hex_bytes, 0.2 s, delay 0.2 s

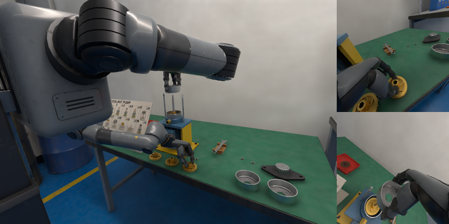R 11 101 842, 1 100 0, 57 0 82, 79, tips 16 -1 125, 28 94 125, 6 94 125, -14 42 57. L 60 428 638, 29 92 -28, -69 0 -72, 6, tips 17 -31 123, 25 -61 125, 6 -45 63, -14 -43 56. Base. Camera 456, -2 27 96, 100 8 0

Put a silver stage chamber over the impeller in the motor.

7F78049B1800800800557800800800800800800800800800800800800800800800800800800FFF800800800800800800800800800800800800800800800
